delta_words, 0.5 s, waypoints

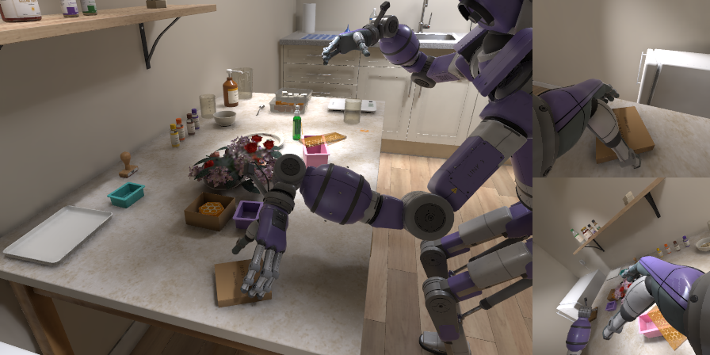R 230 182 1108, -23 34 -91, -96 4 26, 96, tips 15 -12 123, 21 106 124, 4 106 125, -13 107 122. L -59 488 542, -58 78 -24, -24 12 96, 96, tips 15 19 119, 21 -113 120, 4 -114 121, -12 -114 117. Camera 526, -1 47 88, 100 2 0

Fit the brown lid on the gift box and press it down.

R right 0 L left 3 down 19 near 2 tipright 3t500495502i500503502m500502501r499502501
